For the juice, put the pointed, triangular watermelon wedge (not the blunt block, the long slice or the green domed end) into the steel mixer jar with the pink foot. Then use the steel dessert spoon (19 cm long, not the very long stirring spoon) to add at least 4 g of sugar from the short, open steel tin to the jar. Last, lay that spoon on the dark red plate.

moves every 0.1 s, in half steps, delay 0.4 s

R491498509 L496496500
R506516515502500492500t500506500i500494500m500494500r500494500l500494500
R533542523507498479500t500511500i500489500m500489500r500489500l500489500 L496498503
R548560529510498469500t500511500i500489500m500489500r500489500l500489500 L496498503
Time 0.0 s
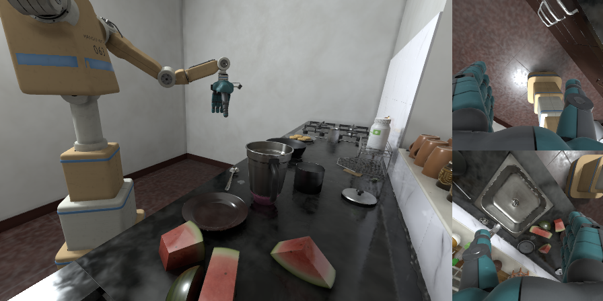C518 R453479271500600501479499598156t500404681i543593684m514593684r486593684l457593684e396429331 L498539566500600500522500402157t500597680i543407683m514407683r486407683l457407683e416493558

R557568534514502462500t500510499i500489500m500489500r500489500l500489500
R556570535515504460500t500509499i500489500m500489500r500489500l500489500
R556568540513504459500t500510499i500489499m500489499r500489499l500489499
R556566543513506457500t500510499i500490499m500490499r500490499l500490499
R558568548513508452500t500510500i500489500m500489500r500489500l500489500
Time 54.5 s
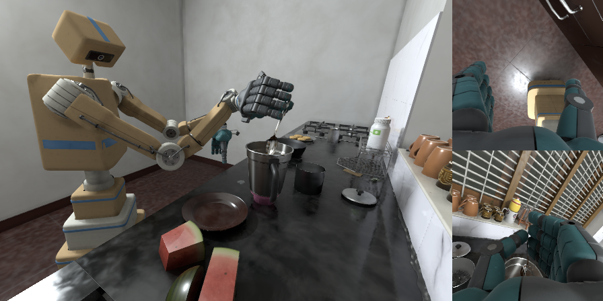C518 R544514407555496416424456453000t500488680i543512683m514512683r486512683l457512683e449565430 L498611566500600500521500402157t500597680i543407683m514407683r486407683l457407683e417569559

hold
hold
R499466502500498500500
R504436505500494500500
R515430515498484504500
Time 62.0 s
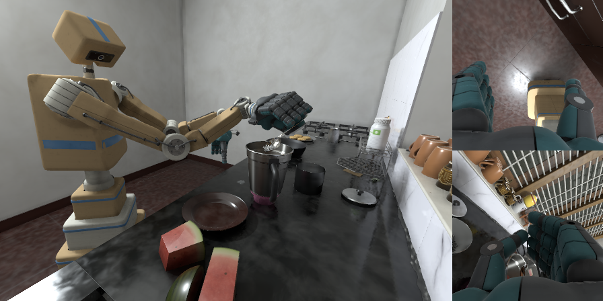C518 R557526414556503417461413471000t500488680i543512683m514512683r486512683l457512683e453557435 L497611566500600500521500402157t500597680i543407683m514407683r486407683l457407683e417569559

R466472483518502464500
R469474485516502468500
R474476486513502473500
R479482488508502482500
R486488492504500489500
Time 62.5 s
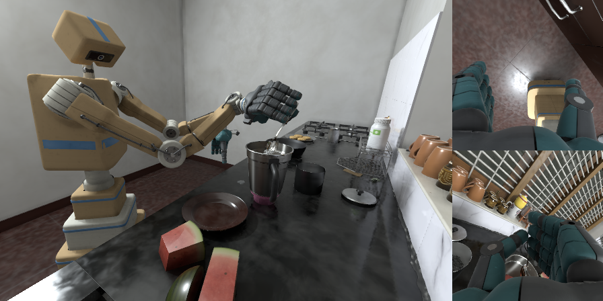C518 R549519409556499417435438457000t500488680i543512683m514512683r486512683l457512683e450563431 L497611566500600500521500402157t500597680i543407683m514407683r486407683l457407683e417569559

R492492498501500494500
hold
hold
hold
hold
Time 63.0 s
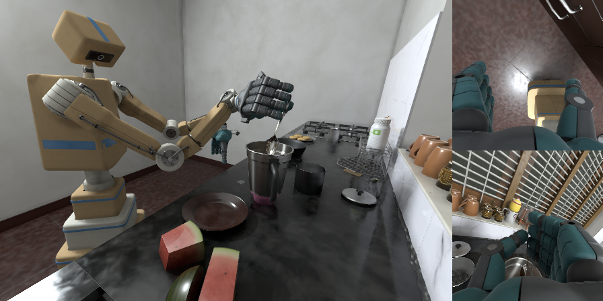C518 R544515407555496417424456452000t500488680i543512683m514512683r486512683l457512683e448566429 L497611566500600500521500402157t500597680i543407683m514407683r486407683l457407683e417569559

hold
hold
hold
hold
R496466500t500514494m500491495r500495498l500492496
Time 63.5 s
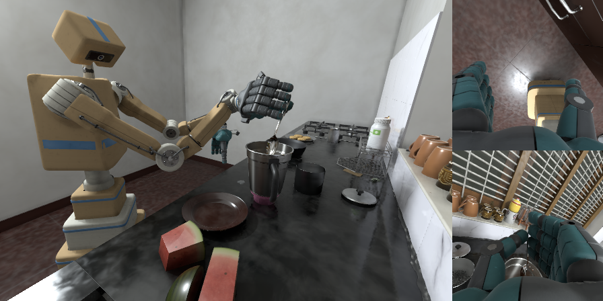C518 R544515407555495417424456452000t500488680i543512683m514512683r486512683l457512683e448566429 L498611566500600500521500402157t500597680i543407683m514407683r486407683l457407683e417569559

R494438499501498503500
R487434495501494507500
R479454493498488515500
R470478488496478523500
R460498485493470528500
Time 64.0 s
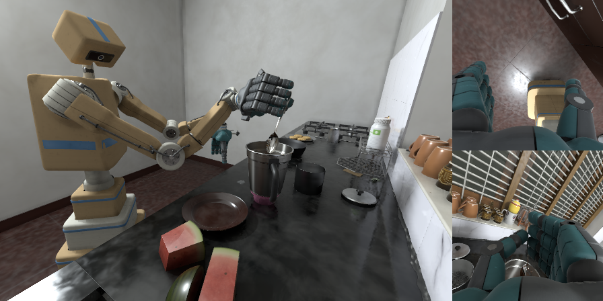C518 R544510407555495417424456452000t500488680i543512683m514512683r486512683l457512683e449565429 L498611566500600500521500402157t500597680i543407683m514407683r486407683l457407683e417569559

R451516485492466532500
R449528485489462533500
R449536488488458530500
R452542492491458529500
R453546494493460530500
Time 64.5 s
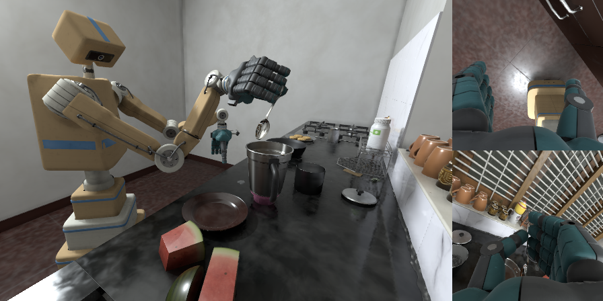C518 R537504404570505429445441441000t500488680i543512683m514512683r486512683l457512683e450564422 L497611566500600500521500402157t500597680i543407683m514407683r486407683l457407683e417569559

R455550495493462530500
R453552499492464532500
R451554502491466536500
R447558505490468538500
R445566504489470540500
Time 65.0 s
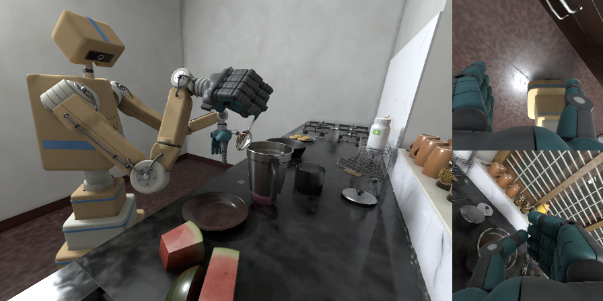C518 R525514403588520456484426435000t500488680i543512683m514512683r486512683l457512683e443570395 L497611566500600500521500402157t500597680i543407683m514407683r486407683l457407683e417568559

R442574502490472543500
R445578497492474544500
R456584489494478540500
R468588480497484535500
R482582474500492525500
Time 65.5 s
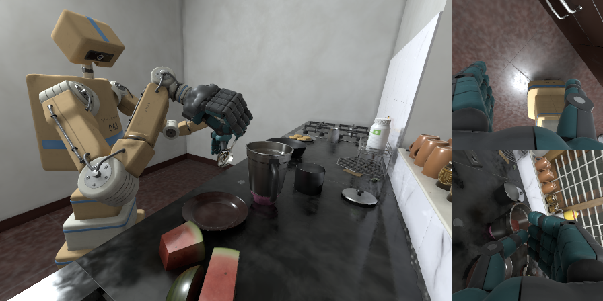C518 R510534404586547482532421447000t500488680i543512683m514512683r486512683l457512683e433558361 L497611566500600500521500402157t500597680i543407683m514407683r486407683l457407683e417568559

R490568472499498518500
R496546477500500512500
R497526485
R497510489
hold
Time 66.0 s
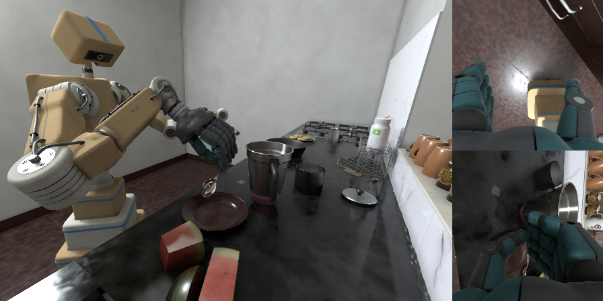C518 R501558400571570491561433458000t500488680i543512683m514512683r486512683l457512683e417546343 L497611566500600500521500402157t500597680i543407683m514407683r486407683l457407683e417568559

hold
hold
R496512498
R495530497499500502500
R493536496
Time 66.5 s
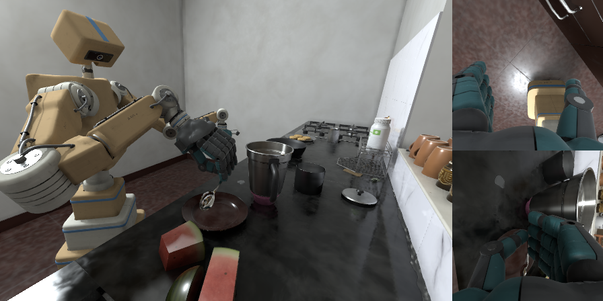C518 R501564397568573491564435458000t500488680i543512683m514512683r486512683l457512683e412546340 L497610566500600500521500402157t500597680i543407683m514407683r486407683l457407683e417568559

R493532496
R494524499
R496516500
R496508500
R496502498
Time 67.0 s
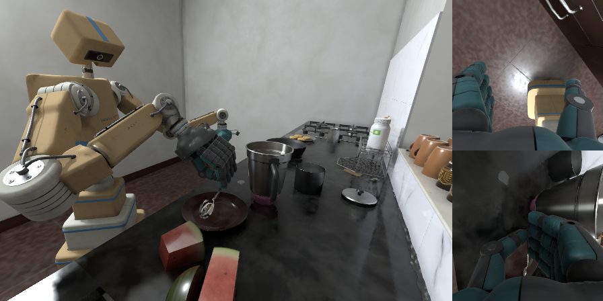C518 R501570397567573491564436458000t500488680i543512683m514512683r486512683l457512683e410552341 L498611566500600500521500402157t500597680i543407683m514407683r486407683l457407683e417568559

hold
hold
Rt500511495i500495498m500493497r500497499l500494497
R497496501t500504499i500498500m500498499r500499500l500498499
Rt500499500i500501500m500501500r500501500l500501500
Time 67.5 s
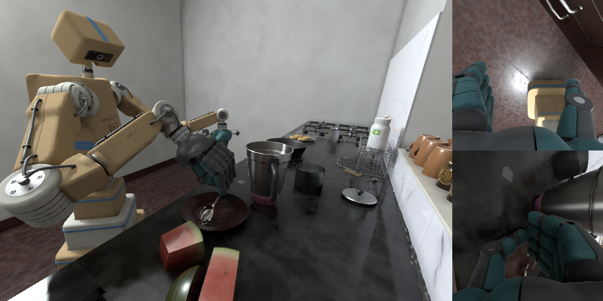C518 R500574397567573491564436458000t500488680i543512683m514512683r486512683l457512683e408557343 L497611566500600500521500402157t500597680i543407683m514407683r486407683l457407683e417568559

R497496501501498498500t500498500i500501500m500501500r500501500l500501500
Rt500498500i500502500m500502500r500502500l500502500
Rt500498500i500502500m500502500r500502500l500502500
Rt500493500i500506500m500506500r500506500l500506500
Rt500488499i500508500m500509500r500508500l500508500
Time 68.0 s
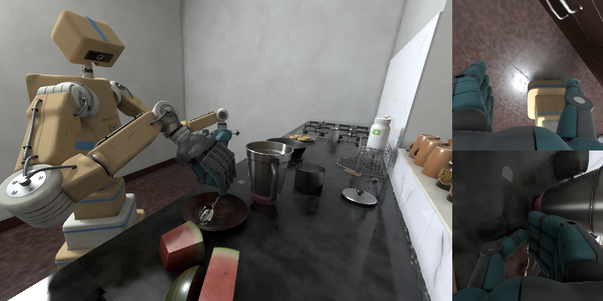C518 R500574397567573491564436458000t500487681i543513683m514513683r486513683l457513683e408557343 L498611566500600500521500402157t500597680i543407683m514407683r486407683l457407683e417568559

Rt500491499i500505500m500506500r500505500l500505500
Rt500494500i500503500r500503500l500503500
hold
hold
R496494500t500499500
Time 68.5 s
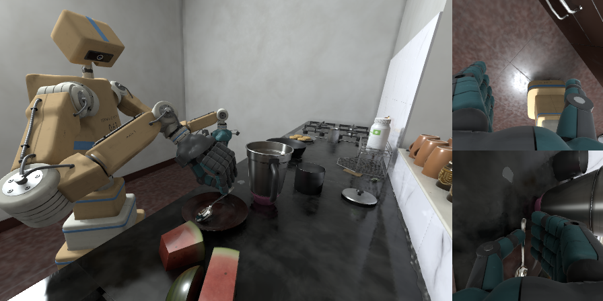C518 R500575397568573492564436459011t500482681i543518683m514518683r486518683l457518683e407556342 L498611566500600500521500402157t500597680i543407683m514407683r486407683l457407683e417568559

R487484499
R477470501
R473456503
R473446503
R475436500
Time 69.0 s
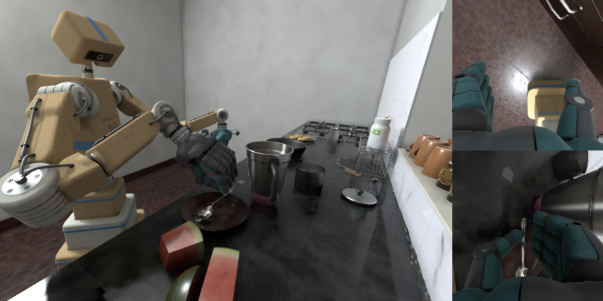C518 R500574397568573492564436459019t500476680i543521683m514521683r486521683l457521683e407556342 L498611566500600500521500402157t500597680i543407683m514407683r486407683l457407683e417568559

R478428499
R482426499
R484430500
R487448499
R491466500
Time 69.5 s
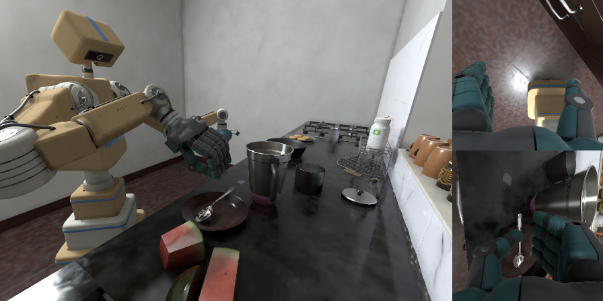C518 R494563397568573492564435459020t500476680i543521683m514521683r486521683l457521683e408535335 L497611566500600500521500402157t500597680i543407683m514407683r486407683l457407683e417568559

R495482497
hold
hold
hold
R487478523501488498500t500497500i500503500m500503500r500503500l500503500
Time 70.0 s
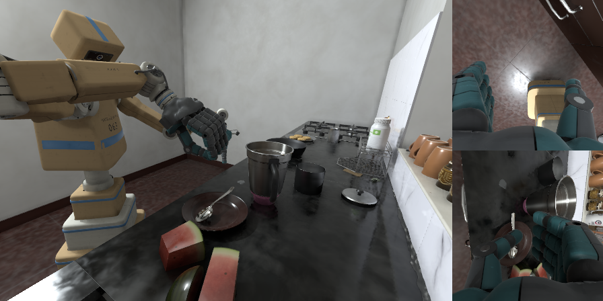C518 R492548398568573492564436459020t500476680i543521683m514521683r486521683l457521683e405505332 L497611566500600500521500402157t500597680i543407683m514407683r486407683l457407683e417568559

R481462551500476500500t500491500i500509500m500509500r500509500l500509500
R480454562500470500500t500486500i500514500m500514500r500514500l500514500
R484460558500472500500
R486468542500478500500i500507500m500507500r500507500l500507500
R489482528500486500500
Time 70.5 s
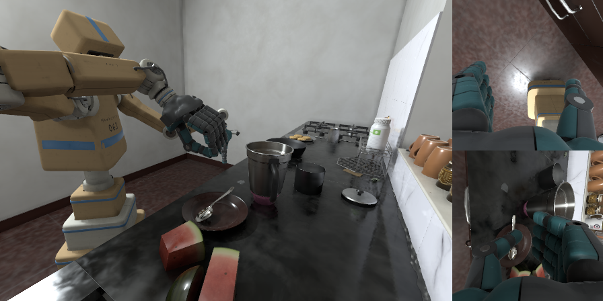C518 R491546401568573496566435463022t500475680i543523683m514523683r486523683l457523683e404501333 L498610566500600500521500402157t500597680i543407683m514407683r486407683l457407683e417568559

R493488512501492498500
hold
hold
hold
hold
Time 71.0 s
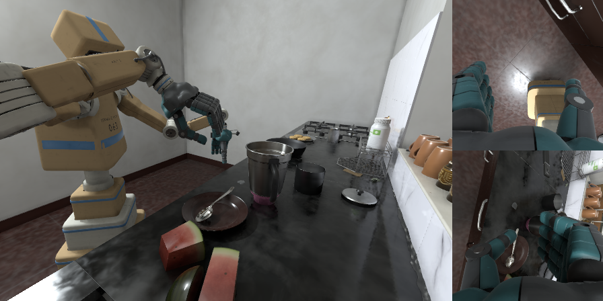C518 R488538415568573510573436477047t500462680i543535683m514535683r486535683l457535683e412510335 L498611566500600500521500402157t500597680i543407683m514407683r486407683l457407683e418568559

hold
hold
hold
hold
hold
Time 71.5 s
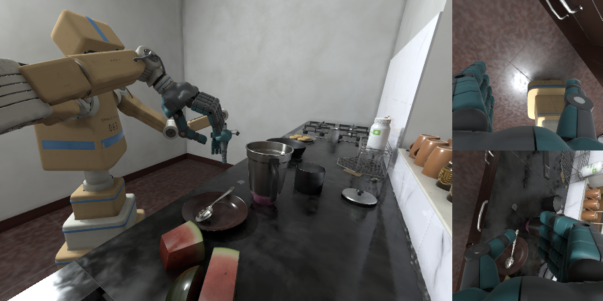C518 R488538415568573510573435477048t500461680i543535683m514535683r486535683l457535683e411509334 L497611566500600500521500402157t500597680i543407683m514407683r486407683l457407683e417568559

hold
hold
hold
hold
hold
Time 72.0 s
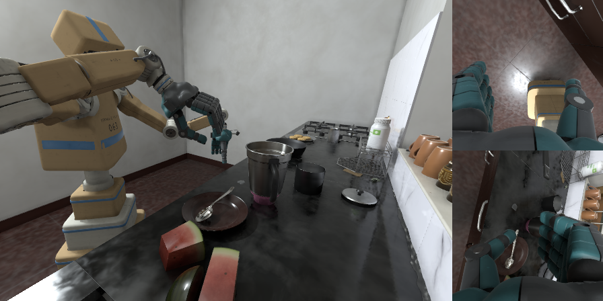C518 R488538415568573510573435477048t500461680i543535683m514535683r486535683l457535683e411509334 L497611566500600500521500402157t500597680i543407683m514407683r486407683l457407683e417568559

hold
hold
hold
hold
